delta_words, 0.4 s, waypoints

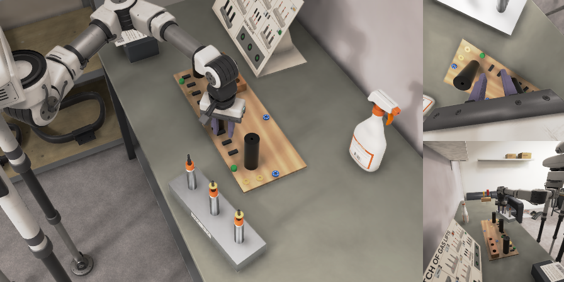R -13 1062 888, 0 100 0, -95 0 31, 32. Base. Camera 1209, -3 78 63, 100 4 0

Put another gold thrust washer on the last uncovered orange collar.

R right 70 down 76 away 65 cw 12 B500500500
